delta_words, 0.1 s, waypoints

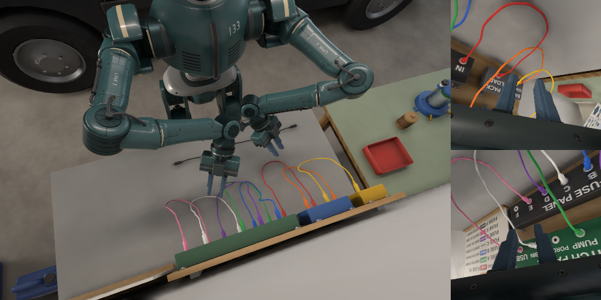R 9 745 177, -12 70 -70, 98 0 -18, 25. L 236 813 351, 58 71 -41, 58 0 81, 25. Base. Camera 1760, 5 92 39, 100 -5 0

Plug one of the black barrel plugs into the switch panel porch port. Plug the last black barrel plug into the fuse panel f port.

R left 14 down 10 away 15 cw 6 L right 9 down 8 away 16 ccw 5 B500500500
